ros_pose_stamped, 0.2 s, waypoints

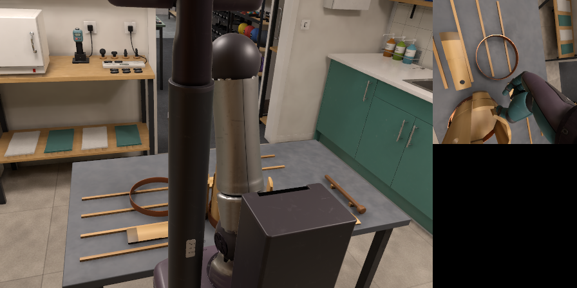R 458 -12 178, -35 -43 -83, 67 51 -55, 15, tips 15 26 124, 15 68 125, 6 43 74, -10 40 66, -21 39 59. Base. Camera -422 251 729, 83 -30 -47, -31 -95 7
pose: {position: {x: 0.4581, y: -0.0124, z: 0.1776}, orientation: {x: -0.409, y: -0.865, z: 0.281, w: 0.072}}
gripper: {position: 0.0151}
thumb: {thumb_x: 0.0153, thumb_y: 0.0256, thumb_z: 0.1241}
index: {index_x: 0.0153, index_y: 0.0680, index_z: 0.1249}
middle: {middle_x: 0.0064, middle_y: 0.0433, middle_z: 0.0745}
ring: {ring_x: -0.0098, ring_y: 0.0404, ring_z: 0.0657}
little: {little_x: -0.0215, little_y: 0.0393, little_z: 0.0593}
base: {forward: 0.0000, left: 0.0000, turn_left: 0.000}

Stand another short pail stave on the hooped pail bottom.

pose: {position: {x: 0.4423, y: -0.0209, z: 0.1745}, orientation: {x: -0.305, y: -0.933, z: 0.162, w: 0.099}}
thumb: {thumb_x: 0.0152, thumb_y: 0.0259, thumb_z: 0.1244}
index: {index_x: 0.0152, index_y: 0.0681, index_z: 0.1248}
middle: {middle_x: 0.0063, middle_y: 0.0436, middle_z: 0.0736}
ring: {ring_x: -0.0097, ring_y: 0.0405, ring_z: 0.0651}
little: {little_x: -0.0214, little_y: 0.0395, little_z: 0.0583}
base: {forward: -0.0001, left: -0.0004, turn_left: 0.000}
